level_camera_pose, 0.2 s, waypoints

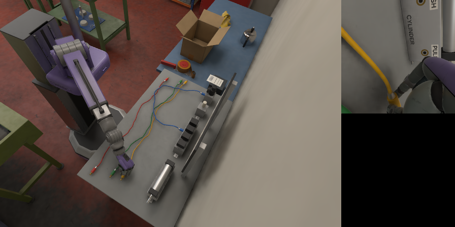R -150 1097 252, -28 77 -57, 91 3 -41, 0, tips 15 36 121, 16 62 122, 7 34 82, -8 30 74, -17 31 66. Base. Camera 1126, 8 86 51, 100 -10 0
R463774313472577443591503459000t500500500i500500500m500500500r500500500l500500500 B500500500

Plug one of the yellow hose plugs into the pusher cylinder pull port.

R469766311497577436600502498000t504524488i504475491m500498491r500498492l501499493
